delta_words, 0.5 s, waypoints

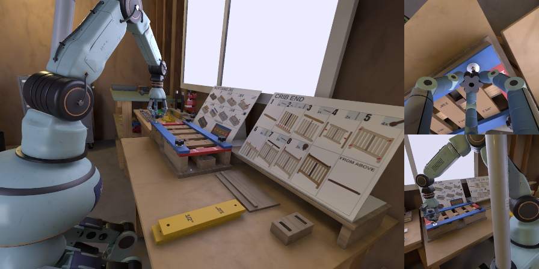R -238 201 1014, 1 100 0, 61 0 79, 27, tips 0 -21 147, 19 10 146, -19 10 147. Base. Camera 340, 2 28 96, 100 -8 0

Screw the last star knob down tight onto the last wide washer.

R left 4 down 4 away 5 tipaway 0 close 15t500509497i490493496m510492495 B500500500
